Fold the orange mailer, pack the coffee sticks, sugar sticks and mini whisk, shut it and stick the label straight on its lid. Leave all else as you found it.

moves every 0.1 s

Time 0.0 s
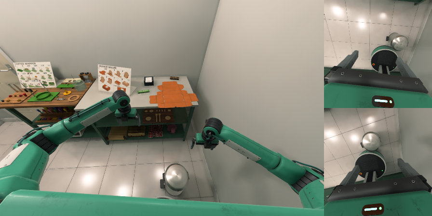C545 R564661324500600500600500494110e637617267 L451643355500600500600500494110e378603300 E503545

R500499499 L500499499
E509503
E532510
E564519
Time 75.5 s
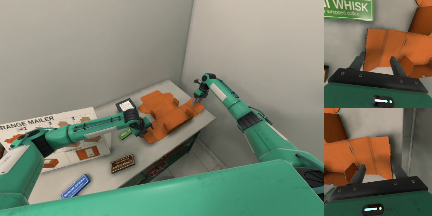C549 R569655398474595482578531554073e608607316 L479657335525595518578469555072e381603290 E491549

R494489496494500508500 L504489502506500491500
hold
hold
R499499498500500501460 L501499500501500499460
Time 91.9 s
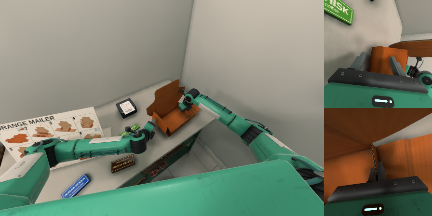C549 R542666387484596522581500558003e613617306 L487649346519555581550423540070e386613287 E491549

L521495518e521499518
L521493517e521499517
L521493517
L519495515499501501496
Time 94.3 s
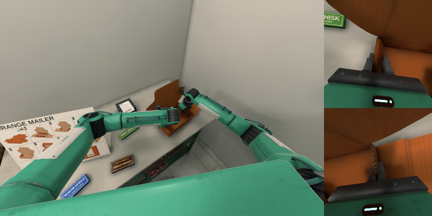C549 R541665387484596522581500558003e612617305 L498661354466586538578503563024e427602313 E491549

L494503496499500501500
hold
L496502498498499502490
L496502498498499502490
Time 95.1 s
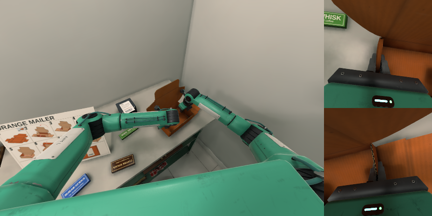C549 R542665388484596522581500558003e613617306 L497661354467586538578502563011e426603313 E491549

L498502500498499502495
L498502501499500502495
L499502501499500502495
hold
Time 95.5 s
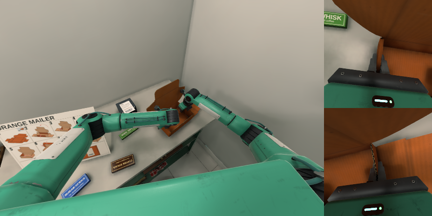C549 R542665388484596522581500558003e613617306 L497661354467587538578502563009e426603313 E491549

hold
hold
L498504500499500502507
L497506500
L497509500
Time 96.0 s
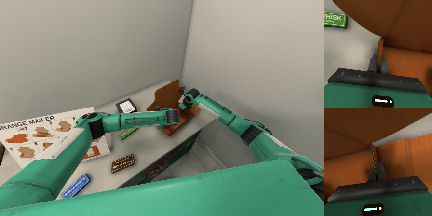C549 R542665388484596522581500558003e613617306 L497662354467587538578502563009e426603313 E491549

L497512500
L498516500499499501507
L497518500498499502500
L498520500
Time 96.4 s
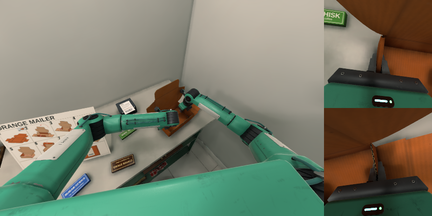C549 R542665388484596522581500558003e613617306 L497664354467586538578502563010e426604312 E491549

L498521500
L497526500
L497529501e507508497
L496528501
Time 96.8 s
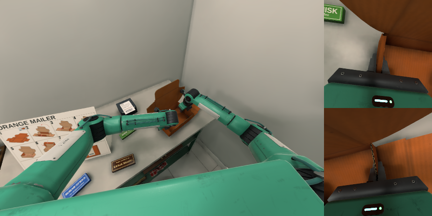C549 R542666389484596522581500558003e613617307 L498667354470589535577501563010e426606313 E491549

hold
hold
hold
hold
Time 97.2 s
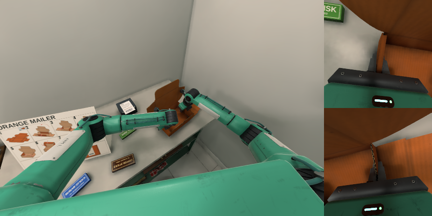C549 R542665389484596522581500558003e612617307 L498667354470589534577502563010e426605313 E491549

L495525503
hold
hold
hold
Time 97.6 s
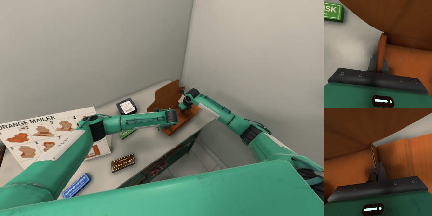C549 R542665389484596522581500558003e612617307 L498667354470589534577502563010e426605313 E491549

hold
hold
hold
hold
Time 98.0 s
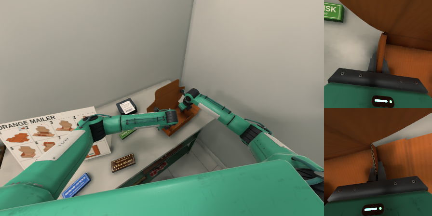C549 R542665389484596522581500558003e612617307 L498667354470589534577502563010e426605313 E491549

L493519503506500508500
L491514503508500510500
L491512503
L492513502
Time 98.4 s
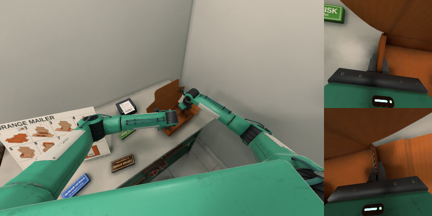C549 R542665388484596522581500558003e612617307 L497666354469588536577502564010e426605312 E491549

L492517502
L492519501
L492521501
L492522501
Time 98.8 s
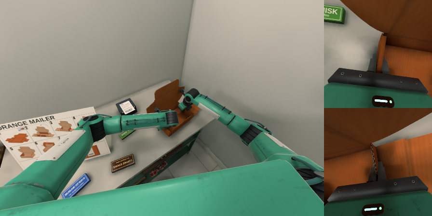C549 R542665388484596522581500558003e612617307 L497666354468588536577502563010e426605312 E491549

hold
hold
hold
hold
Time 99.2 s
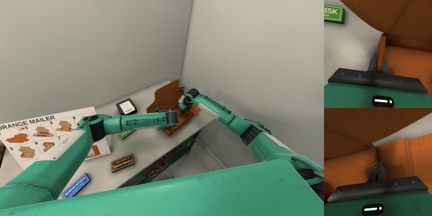C549 R542665388484596522581500558003e612617307 L497666354468588536577502563010e426605312 E491549

hold
hold
hold
hold
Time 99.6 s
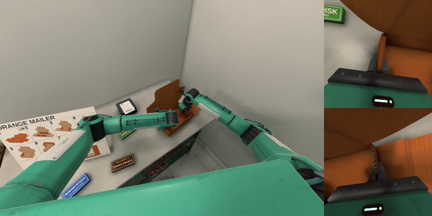C549 R542665388484596522581500558003e612617307 L497666354468588536577502563010e426605312 E491549

L491524501
L491526501
hold
hold
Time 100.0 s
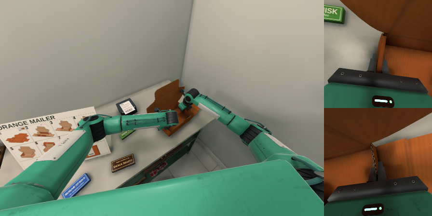C549 R542665389484596522581500558003e612617307 L498666354468588536577502563009e426606312 E491549

hold
hold
hold
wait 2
L490523502508500510500
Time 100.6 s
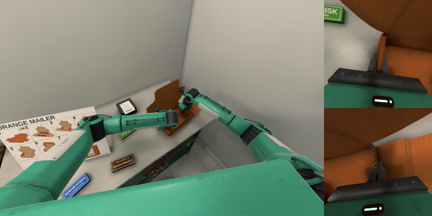C549 R542665389484596522581500558003e612617307 L498666354468588536577502563009e426606312 E491549

L489521504511500512500
L489522504511500512500
L490524503
L490525502
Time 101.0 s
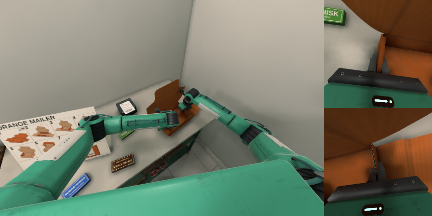C549 R542665389484596522581500558003e612617307 L497666355466586539577501564010e427605313 E491549

hold
hold
hold
hold
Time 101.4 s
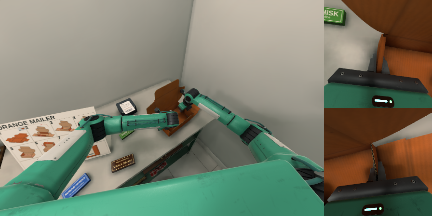C549 R542665389484596522581500558003e612617307 L497666355466586539577501564009e427605312 E491549

hold
hold
L489524501
hold
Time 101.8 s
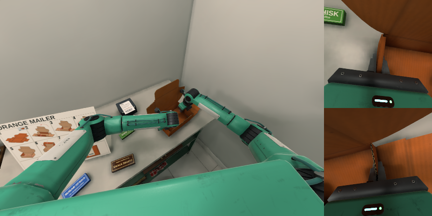C549 R542665388484596522581500558003e612617307 L497666355466586539577502564009e427605312 E491549

L489524500506500509500
L490524499505500508500
L490525499504500507500e505505498
L491525498503500506500
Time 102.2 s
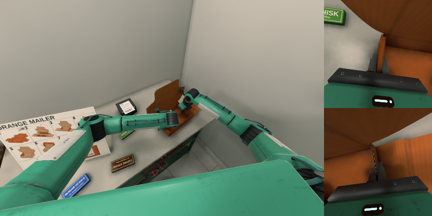C549 R542665388484596522581500558003e612617307 L497666354466586538577502564010e426605312 E491549

L491525498503500506500
hold
L490525499
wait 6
L492517499503500506500
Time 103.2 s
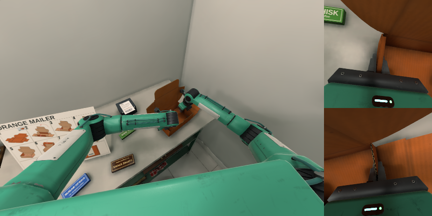C549 R542665388484596522581500558003e612617307 L497666354467587538577502564009e426605313 E491549

L494509499501500505500
L496501500500500504500
L498494500500500503510
L499493501
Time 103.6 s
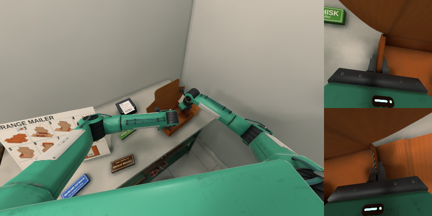C549 R542665387484596522581501558003e613617305 L497665353467587536577503563011e426604311 E491549

L499496500501500502500
hold
hold
hold
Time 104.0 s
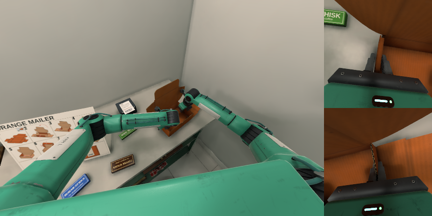C549 R542665387484596522581500558003e613617305 L497664353466586537577504563020e427604312 E491549

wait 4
L499501499
hold
hold
hold
R499506497 L498503500499500500492
R499504497 L498504501499500500480
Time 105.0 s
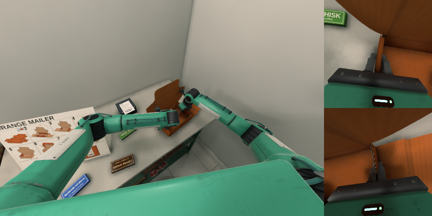C549 R542665387484596522581500558003e613617305 L497664353466587536577504563016e427604311 E491549

L498503500
hold
R500504495499501499500 L497502502499502502500
R502504493499505499500 L495502505499505502500e498493503
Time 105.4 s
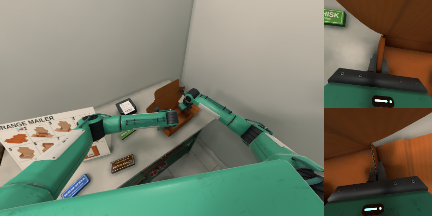C549 R542665387485596522582500557003e613617305 L497665353468587538578502562009e425604311 E491549

R504504489499510500500 L493502509499510502500
R506504486499514500500 L491502513499514503500
R506504483499515499500e506503492 L491502515499516503500
R506503482499516499500 L492502516499517503500
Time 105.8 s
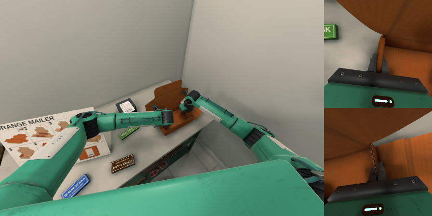C549 R545665383489596525592500540003e615618302 L494665359475587544589502546009e420600312 E491549

R505503482499517500500 L493502517499517503500
R504503481499516500500 L495503517499517502500
R503503480499516499500 L496503516499517502500e492489503
R502503482499515500500 L497502515499516503500
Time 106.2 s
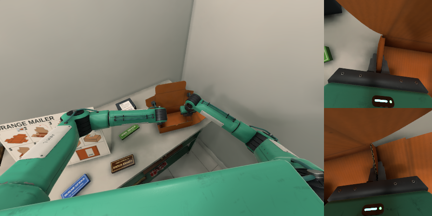C549 R547665376496596527599500514003e617621298 L492665366488586549598502521009e413596312 E491549

R500503486499511500500 L498503512499512503500
R500503489499506500500 L499503507499508502500
R499503492499502500500 L499502503
R499503495499500500500 L499502500500501503500
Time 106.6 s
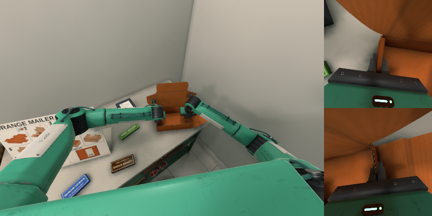C549 R548665373499596527600500501003e617622296 L492665370494587550600502508009e411594312 E491549

hold
hold
R498498496499499500514 L499507499
R497493496 L499512499500499503500
R496485498
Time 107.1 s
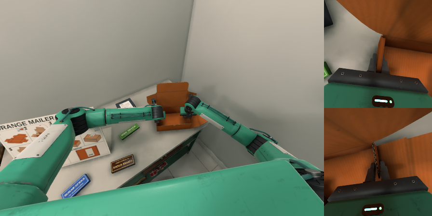C549 R547664372499596527600500502017e617622296 L492665370494587550600502508009e411594313 E491549

R499478501 L498513499
R502464501
R505451501501500502497
R520451503503499507500
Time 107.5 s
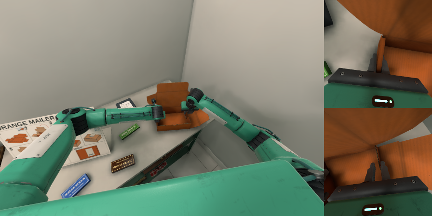C549 R548649372498596527600502502017e619618299 L492665370494587550600502508009e411594313 E491549

R536459504505497513500
R546468505506496518500e550474465
R550475506506497521500
R550487509506500525500
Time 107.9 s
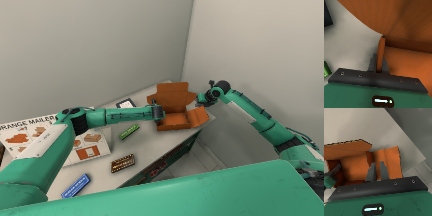C549 R566634374473590534596526508014e638608285 L492665370494587550600502508009e411594313 E491549

R549500512505502528500
R547509513505504528500
R543516511504504527500e503514466
R525532506502503523500e488531477
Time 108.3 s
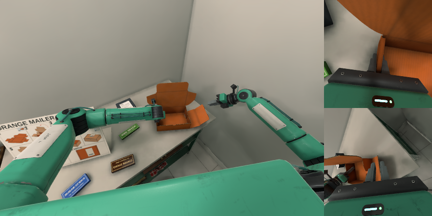C549 R587636379440568543577563507014e647606267 L492665370494587550600502508009e410594313 E491549

R505545502500502517500
R496540500500501510500
R495526499500501505500
R497513499499500502500
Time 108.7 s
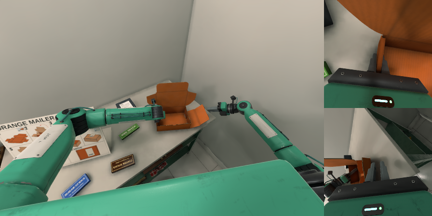C549 R588652380430556544565576506014e640618263 L492665370494587550600502508009e411594313 E491549

hold
R499500500500500500500
hold
R497499499500500500513
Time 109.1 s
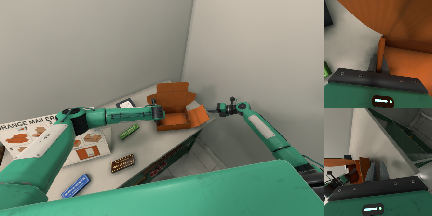C549 R588653380429555544564577506014e639619263 L492665370494587550600502508009e411594313 E491549

R484497497
R470495495500501500529
R463493495
R462491496500500500516
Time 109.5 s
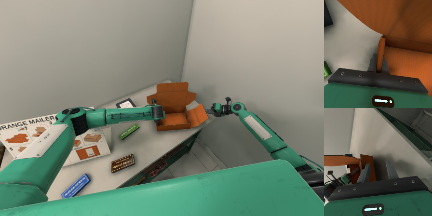C549 R577652378430555545564577506044e638620263 L492665370494587550600502508009e411594313 E491549

R463488498500500500500
R464488497500500500510
R467491497
R470495497
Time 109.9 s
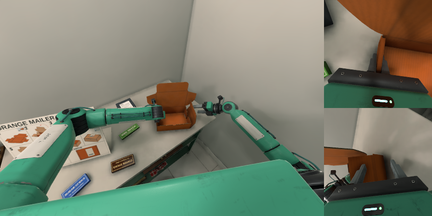C549 R562647377430556545564577505070e636622266 L492665370494587550600502508009e411594313 E491549

R472495498
R472494498
R472493498
R475495498500500499496
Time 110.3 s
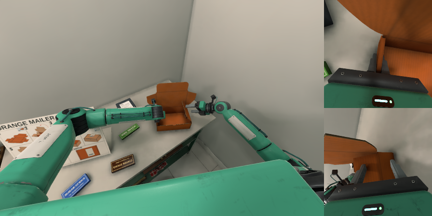C549 R549645376430556544564577506070e632625270 L492665370494587550600502508009e411594313 E491549

R483500498501500492500
R492503499502500485494
R497505500501500482500
R498507500501500481500
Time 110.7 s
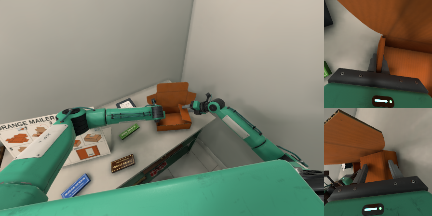C549 R545646376442567546577563507060e630624275 L492665371494587550600502508009e411594313 E491549

R498507500502500482500
R498506500502500482496
R498506500501500481500
R498507500501500481500
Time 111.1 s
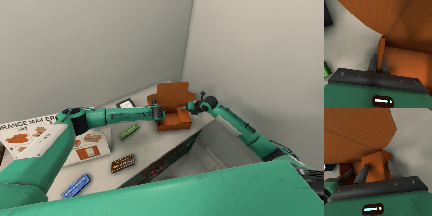C549 R544648376462580548592539508056e627624282 L492665370494587550600502508009e411594313 E491549

R498509500501499481500
R498512500501500482497
R499513500501500485500
R500513500501500488496
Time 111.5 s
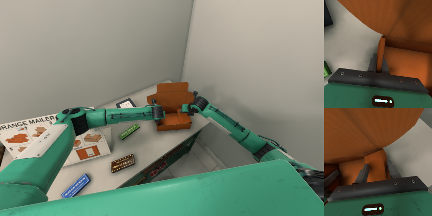C549 R544653376484586549599513508053e621625288 L492665370494587550600502508009e411594313 E491549

R501513500501500491500
R501513500501500493493
R502511500500500495500
R503510500500500496490
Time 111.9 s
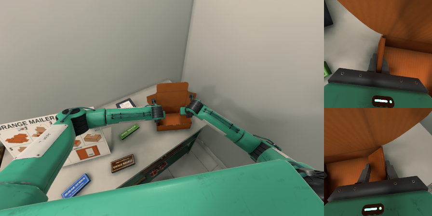C549 R544658376494586550600502508042e619626290 L492665370494587550600502508009e411594313 E491549

R509506501500500495490
R512505501500499496490
R510502502500500498490
R508500502500501498490
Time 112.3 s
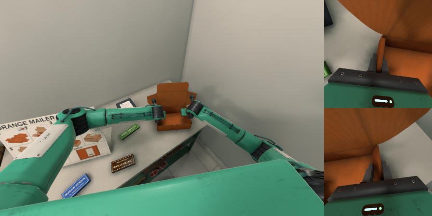C549 R548660376498587550600497509024e620625289 L493665370494587550600502508009e411594313 E491549

R505499502500501499494
R504498501501500499500
R504498501501500498491
R504498501500501499481
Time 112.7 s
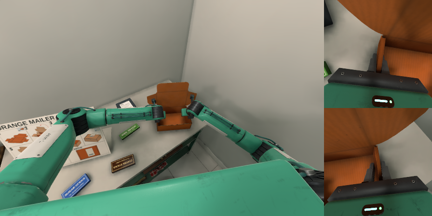C549 R548660376499586550600496509017e621625289 L493665370494586550600502508009e411594313 E491549

R503498501500501499500
hold
hold
hold
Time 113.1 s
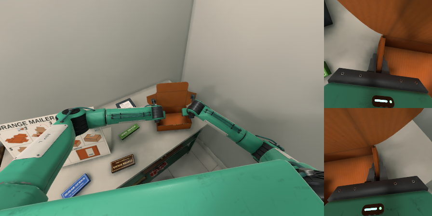C549 R549660376497587550600498509009e621625289 L492665370495586550600501508009e411595313 E491549

hold
hold
hold
hold
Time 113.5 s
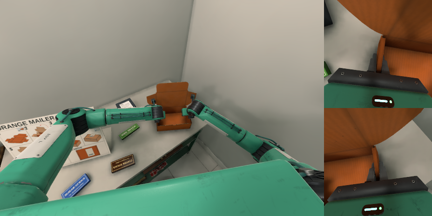C549 R549660376497587550600498509009e621625289 L492665370495586550600501508009e411595313 E491549

hold
R500502501501501497507
R500504501
R499506500
